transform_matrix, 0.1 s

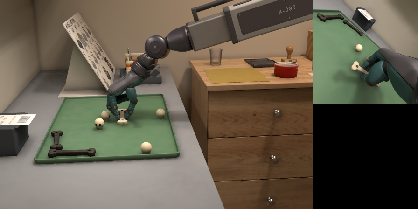R 659 225 20, 1 1 -100, 88 48 1, 9, tips 16 35 122, 23 59 122, 7 59 123, -8 29 70, -16 30 60. Base. Camera 110 1231 431, 38 -87 -31, -92 -39 -2
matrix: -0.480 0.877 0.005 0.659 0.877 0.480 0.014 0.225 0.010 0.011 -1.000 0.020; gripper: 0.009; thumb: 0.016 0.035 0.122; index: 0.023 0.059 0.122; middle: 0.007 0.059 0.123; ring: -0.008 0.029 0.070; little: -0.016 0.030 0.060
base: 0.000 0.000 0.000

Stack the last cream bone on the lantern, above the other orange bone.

matrix: -0.472 0.881 0.006 0.660 0.881 0.472 0.013 0.224 0.009 0.011 -1.000 0.046; gripper: 0.000; thumb: 0.016 0.044 0.119; index: 0.022 0.057 0.122; middle: 0.006 0.054 0.121; ring: -0.008 0.028 0.067
